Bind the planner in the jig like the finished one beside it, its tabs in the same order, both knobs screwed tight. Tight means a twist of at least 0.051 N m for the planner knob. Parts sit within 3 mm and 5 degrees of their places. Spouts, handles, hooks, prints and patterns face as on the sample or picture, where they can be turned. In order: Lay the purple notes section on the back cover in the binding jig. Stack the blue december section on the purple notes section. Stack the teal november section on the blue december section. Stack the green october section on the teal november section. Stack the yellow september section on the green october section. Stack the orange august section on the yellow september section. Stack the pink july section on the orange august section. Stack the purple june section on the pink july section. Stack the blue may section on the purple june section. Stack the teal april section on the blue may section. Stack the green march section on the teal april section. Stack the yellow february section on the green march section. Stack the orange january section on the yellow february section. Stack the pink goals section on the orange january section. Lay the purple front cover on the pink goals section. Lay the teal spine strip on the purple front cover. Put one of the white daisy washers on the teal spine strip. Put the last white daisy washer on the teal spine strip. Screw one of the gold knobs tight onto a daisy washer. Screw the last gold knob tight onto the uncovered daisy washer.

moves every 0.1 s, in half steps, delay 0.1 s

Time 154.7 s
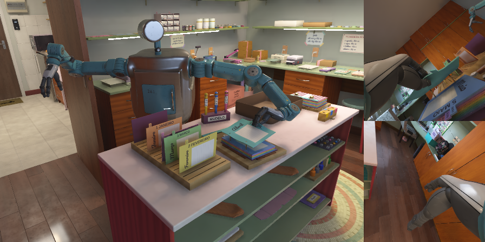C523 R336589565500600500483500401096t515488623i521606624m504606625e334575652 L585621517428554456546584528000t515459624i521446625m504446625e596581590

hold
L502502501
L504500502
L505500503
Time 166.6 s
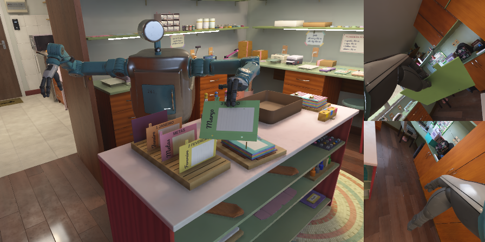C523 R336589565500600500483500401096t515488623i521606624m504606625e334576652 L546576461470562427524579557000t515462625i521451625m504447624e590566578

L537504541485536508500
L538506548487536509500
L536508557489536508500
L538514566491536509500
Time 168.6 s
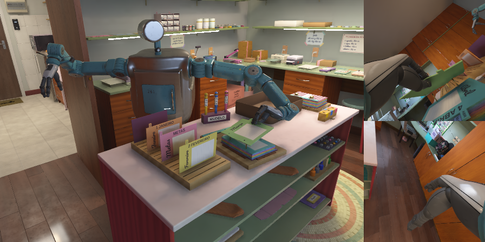C523 R336589565500600500483500401096t515488623i521606624m504606625e334576652 L584620517428553455545585528000t515462625i521450625m504447624e597581591

L504508502502500496500
Lt504486495i500502499m501503499
hold
hold
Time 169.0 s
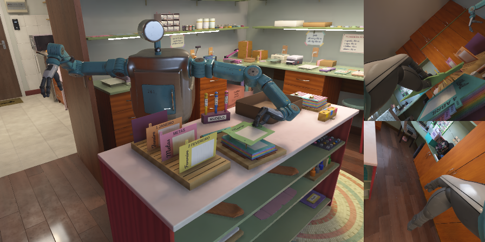C523 R336589565500600500483500401096t515488623i521606624m504606625e334576652 L585621517429554456546584528000t515462624i521450625m504447624e597581591

L499500502500498500500
L497500501500496500500
L497498501500494500500
L496498503500494500500
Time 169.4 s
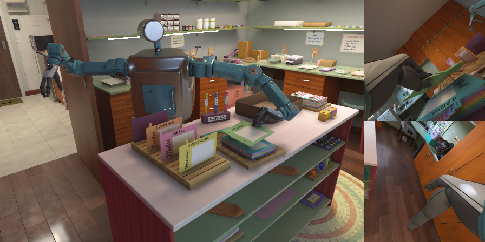C523 R336589565500600500483500401096t515488623i521606624m504606625e334576652 L584621517430555454546584529000t515462624i521450625m505447624e598580593

L498500504500496500500
L501500503500496500500
L504500502
L505500503
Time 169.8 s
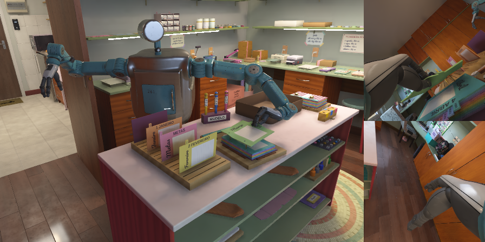C523 R336589565500600500483500401096t515488623i521606624m504606625e334576652 L584621518431555452545584531000t515462624i521450625m505447624e599579596

L505500503
L504500502
L504500502
L504500502
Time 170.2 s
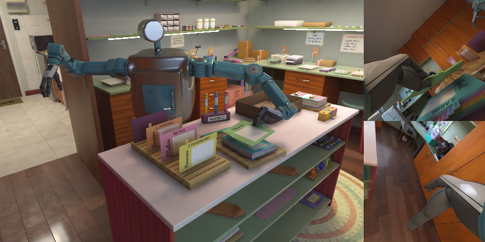C523 R336589565500600500483500401096t515488623i521606624m504606625e334576652 L585621518431554452545584531000t515462624i521450626m505447624e599580596

L502504501
L500508500
L500510500501500498500i500503498m500504498
L497514501502500496500
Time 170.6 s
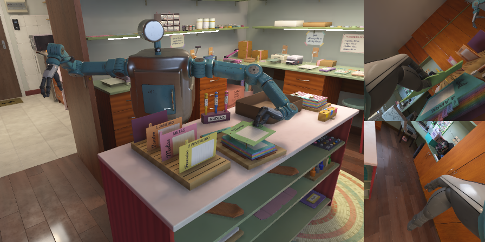C523 R336589565500600500483500401096t515488623i521606624m504606625e334576652 L586622518431555452545584531000t515462624i521450626m505447624e598580595

L497520501506500492500
L496524498509500487500
L499526497510500485500
L499530497510500485500
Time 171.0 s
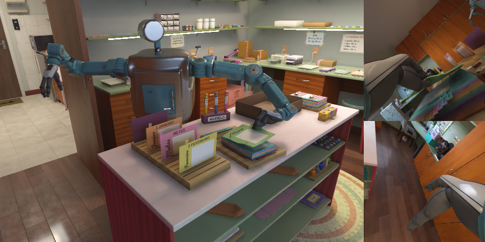C523 R336589565500600500483500401096t515488623i521606624m504606625e334576652 L585627518436562455551579535000t516462624i521450626m505447624e598580595

L498526499507500486500
L498516499505500489500
L498508499
hold
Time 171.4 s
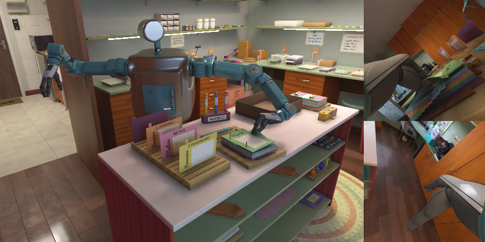C523 R336589565500600500483500401096t515488623i521606624m504606625e334576652 L585632518441569458557572539000t516462624i521450626m505448624e599580595

hold
hold
Lt501493498i500501499m500502499
Lt501500500i500499500m500501500
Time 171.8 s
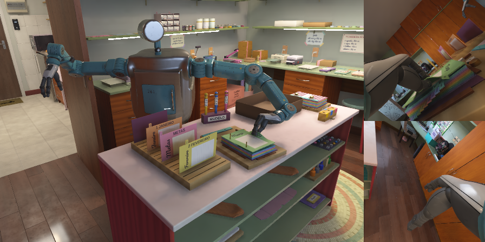C523 R336589565500600500483500401096t515488623i521606624m504606625e334576652 L585632518441569458557572539000t516462625i521450626m505448624e599580595

Lt500501500m500499500
Lt500501500i500498501m500498500
Lt500501499i500496501m500496500
Lt501501499i500494501m500496500
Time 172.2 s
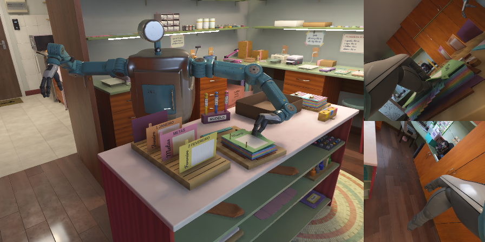C523 R336589565500600500483500401096t515488623i521606624m504606625e334576652 L585632518441569458557572539003t515466625i521450626m505446623e599580595

Lt501506499i500484501m500490501
Lt500507499i500480500m500492501
Li500486498m500495501
Li500496499m500498501
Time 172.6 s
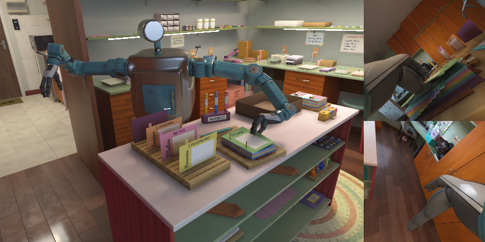C523 R336589566500600500483500401096t515488623i521606624m504606625e334576652 L585632518441569458557572539019t515470623i521434626m505437624e599580595

L502500501i500502500
Lt500503501i500503500
L505500503
L512498508t500503502
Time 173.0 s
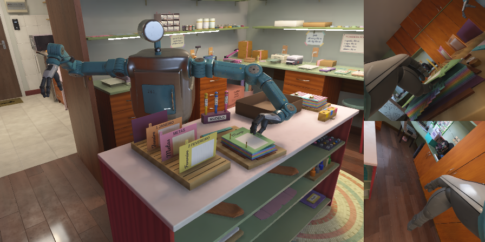C523 R336589565500600500483500401096t515488623i521606624m504606625e334576652 L585632518441569458557572539019t515471624i521436625m504437625e599580595

L524498514
L536498523
L530496520500498500500
L512490511503494499500t500498499
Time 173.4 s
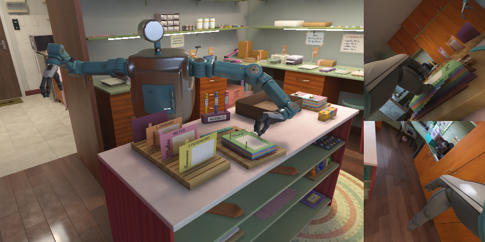C523 R336589565500600500483500401096t515488623i521606624m504606625e334576652 L592631522442570458557572540022t515474625i521436625m504437625e599580596

L488484501504484497500t500496499
L468476493504476496500
L454470488505470494500e517480591
L450468484505466494500e509490588
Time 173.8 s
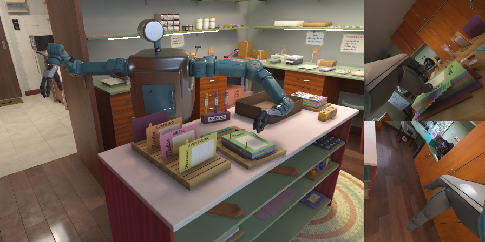C523 R336589566500600500483500401096t515488623i521606624m504606625e334576652 L586627521451573452552569551018t515470624i521436625m504437625e602575611

L448470483504464496500
L451474482504462496500
L453478478506462496500
L454482475506462496500
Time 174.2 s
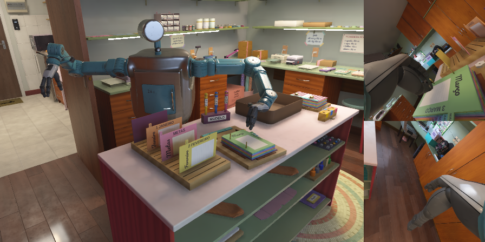C523 R336589566500600500483500401096t515488623i521606624m504606625e334576652 L576621516468576444538565566018t515470624i521436625m504437625e602574623

L456486471506464496500
L461486467508464497500
L462486460510464498500
L463484454511464496500
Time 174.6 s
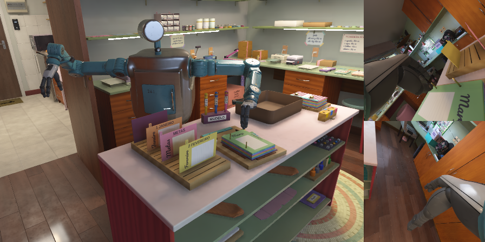C523 R336589566500600500483500401096t515488623i521606624m504606625e334576652 L567618508487581443517559579018t515470624i521436625m504437625e602578622

L464478448513464497500
L461472444514464498500
L457468443516466499500
L453466443518466500500
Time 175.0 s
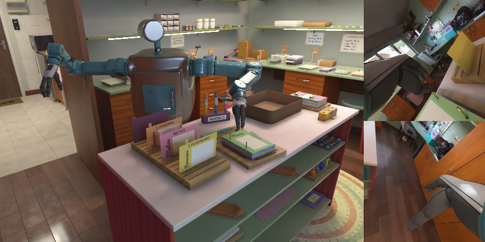C523 R336589565500600500483500401096t515488623i521606624m504606625e334576652 L559613498500586449499551586018t515470624i521436625m504437625e601575603

L447464444520466501500
L440464445520468501500
L434466449521470504500
L428470452520470505500e420448392
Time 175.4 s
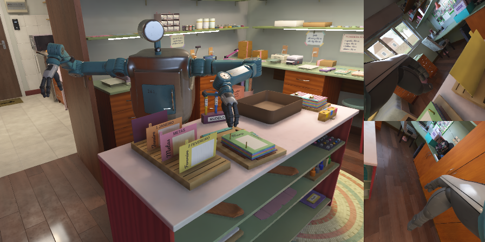C523 R336589565500600500483500401096t515488623i521606624m504606625e334576652 L545605485509594466474535590018t515470624i521436625m504437625e590565578

L421474456518470505500e410446403
L418478458518470505500
L417484460517468506500
L418490463516468508500
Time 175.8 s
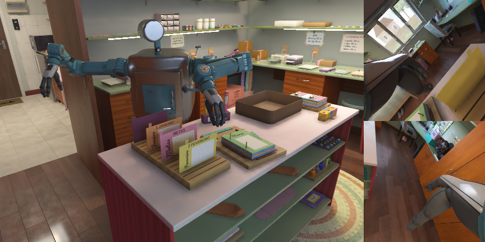C523 R336589566500600500483500401096t515488623i521606624m504606625e334576652 L530601478511597480455523586018t515470624i521436625m504437625e569556558

L427498467513472509500
L439510474510476507500
L458530481506482505500
L476546490503490504500
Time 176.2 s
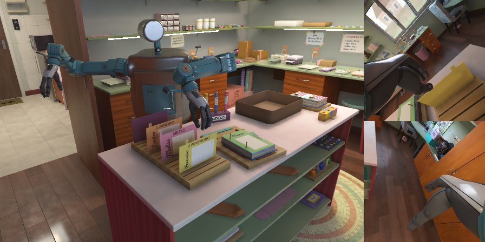C523 R336589565500600500483500401096t515488623i521606624m504606625e334576652 L517603472508599490438513578018t515470624i521436625m504437625e550556548

L491554495e488520492
L499556497e496522494
L501548498500500500500e498522495
L503534499e499512497
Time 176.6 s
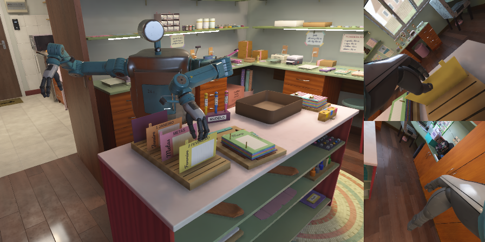C523 R336589566500600500483500401096t515488623i521606624m504606625e334576652 L516615472508599491437512577018t515470624i521436625m504437625e548561547

L501518498e500506500
hold
hold
hold
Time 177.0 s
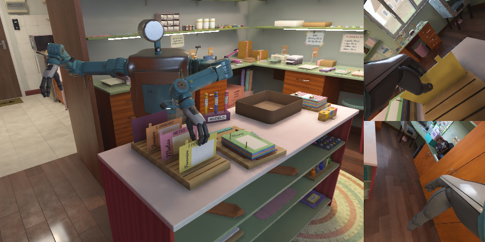C523 R336589565500600500483500401096t515488623i521606624m504606625e334575652 L516617472508599491437512577018t515470624i521436625m504437625e548562547

Lt500496500i500504500m500505500
hold
Lt500496500i500504500
Lt500496500i500504500m500505500
Lt500496500i500504500m500505500
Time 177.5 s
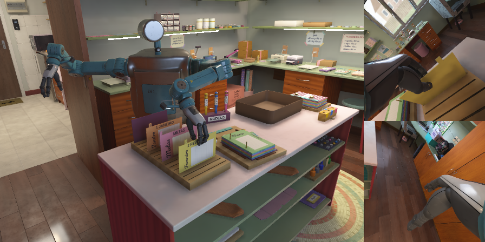C523 R336589565500600500483500401096t515488623i521606624m504606625e334575652 L516617472508599491437512577010t515466624i521440625m505441625e548562547

Lt500496500i500504500m500505500
Lt500496500i500505500m500505500
Lt500496500i500505500m500504500
Lt500501500i500505500m499500500
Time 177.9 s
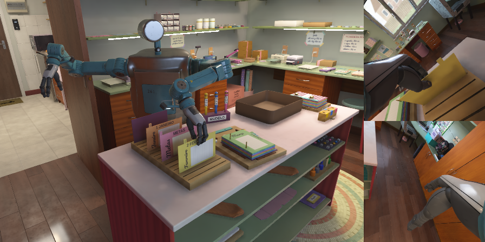C523 R336589565500600500483500401096t515488623i521606624m504606625e334575652 L516617472508599491437512577001t516462625i521445625m504447626e548562547

Lt500497499i500501499m500501499
Lt500492497i500503498m500502498
Lt501487495i499504497m500504498
L500492500t501488496i499505498
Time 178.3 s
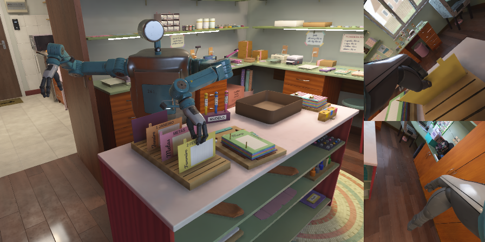C523 R336589565500600500483500401096t515488623i521606624m504606625e334575652 L516617472508599491437512577000t515461624i521447625m504447625e548562547

L500476500i499506498
L500450500t501490497m501505498
L500422500
L500402500
